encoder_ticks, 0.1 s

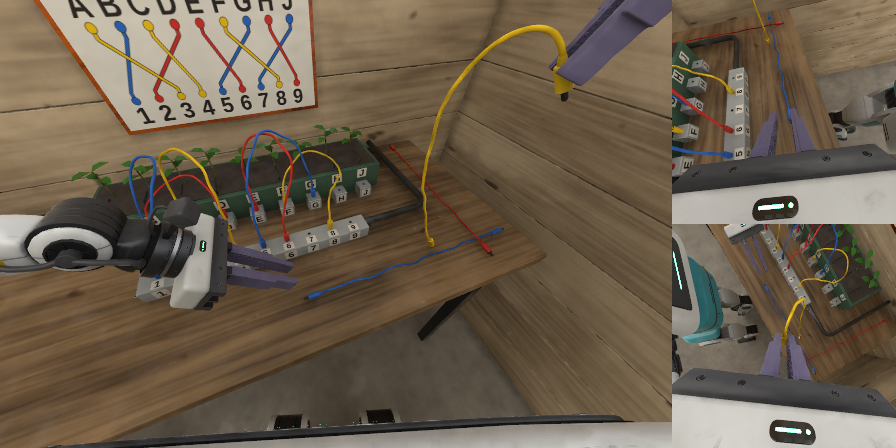R joints 134 53 -87 89 -50 110 -18, 384 -234 409, 8 31 -95, 94 -34 -3, 11. L joints 101 68 -111 137 -87 35 -12, 356 77 98, 18 -69 -71, -97 -25 0, 23. Torso joints 315. Base. Camera 149 -3 462, 67 -3 -74, -5 -100 0
3578,2648,1064,3061,1483,3302,1848,11,3195,2819,783,3601,1063,2443,1909,23,315,0,0,2048

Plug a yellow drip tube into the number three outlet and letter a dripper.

3577,2610,1094,2991,1525,3302,1780,0,3194,2819,783,3601,1063,2443,1908,23,316,0,0,2048
